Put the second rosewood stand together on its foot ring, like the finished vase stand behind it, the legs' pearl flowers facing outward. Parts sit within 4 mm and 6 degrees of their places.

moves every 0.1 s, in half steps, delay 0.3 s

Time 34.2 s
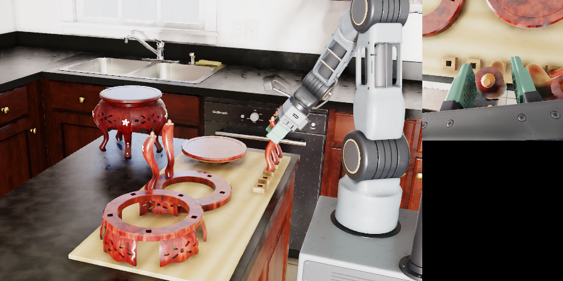C520 R548619599440580505509500600046e592524534

hold
hold
hold
hold
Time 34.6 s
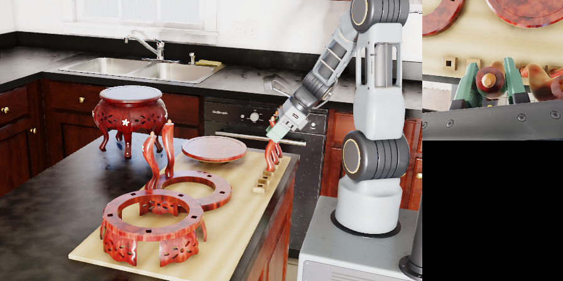C520 R548619599440580505509500600030e591524534

hold
R500488500
R500476500
R500462500
R498458496
R480462476
R460472452
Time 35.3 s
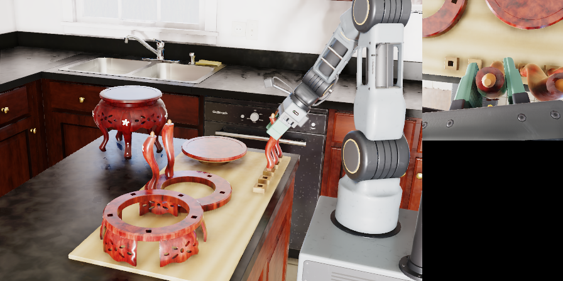C520 R548616599440580505509500600030e592523532

R445482432
R436488424
R434494420
R433496419
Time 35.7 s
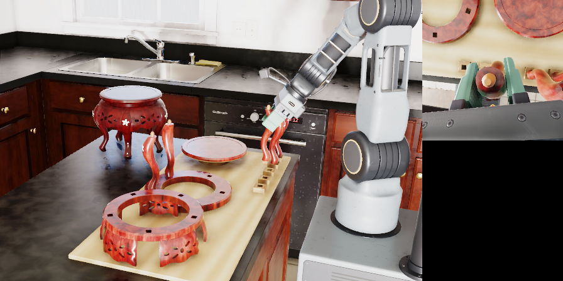C520 R542609593441580505509500600030e593522524

R432498416
R433502419
R435506422
R441512427
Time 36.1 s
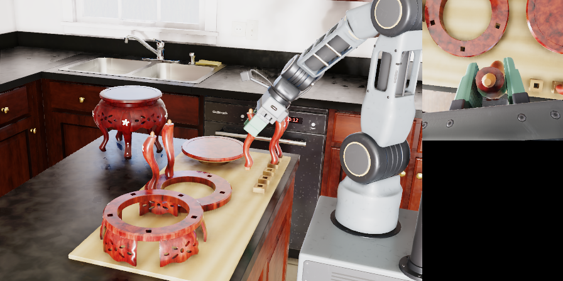C520 R528608576441580506509500600030e598522515

R453522442
R467528460
R484522481
hold
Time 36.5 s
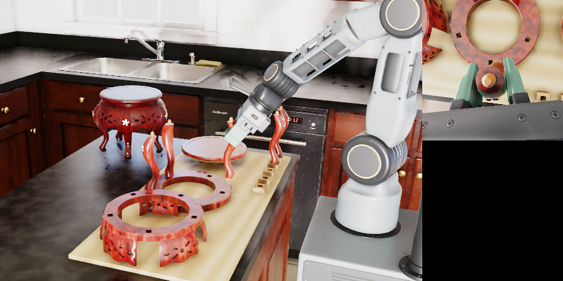C520 R515610560440580506509500600030e601523514

R501500498
hold
hold
R499502502
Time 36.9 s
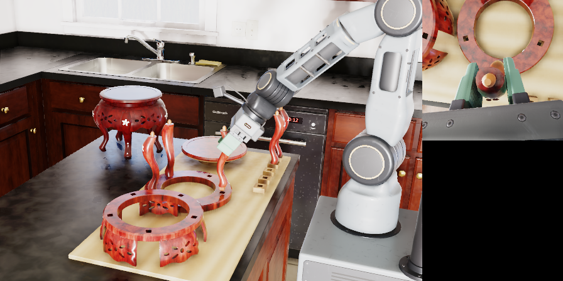C520 R512613557440580505509500600030e599522517

R499506502
R499510502
R500512500
R502514501
R502516501
